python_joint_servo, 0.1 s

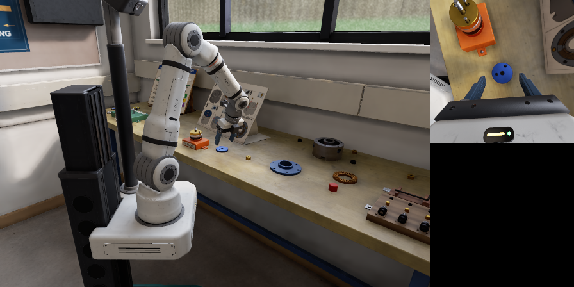R joints -49 14 120 33 46 -99, 286 395 915, -23 32 -92, 81 59 0, 75. Torso joints 397. Base. Camera 244 -782 1357, 0 93 -36, 100 0 1
arm.servo_j([-0.860, 0.238, 2.089, 0.568, 0.802, -1.736])
arm.gripper.move(0.075)
torso.move(0.397)
base.move(0.000, 0.000, 0.000)

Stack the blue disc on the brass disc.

arm.servo_j([-0.863, 0.247, 2.093, 0.575, 0.789, -1.743])
